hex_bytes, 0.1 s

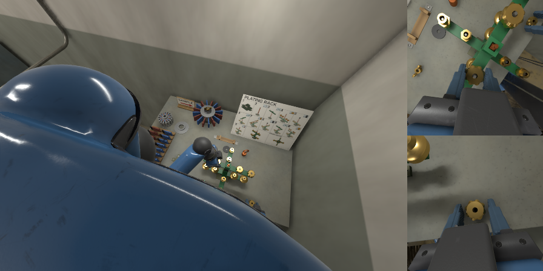R 278 890 34, 18 82 55, 95 0 -32, 48. L 72 704 225, 34 94 2, 5 1 -100, 36. Base. Camera 1752, 0 88 48, 100 0 0

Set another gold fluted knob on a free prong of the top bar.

800800800800800800BE48008008008008008007D6800800800
